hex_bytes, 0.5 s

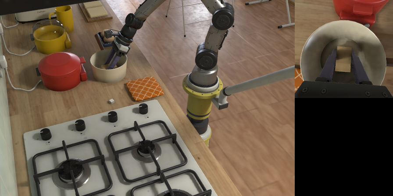R -168 821 1137, -51 84 -19, -37 -1 93, 35. Camera 849, 1 66 76, 100 -1 0

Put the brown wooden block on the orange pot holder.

9986FC45587180C77CA94
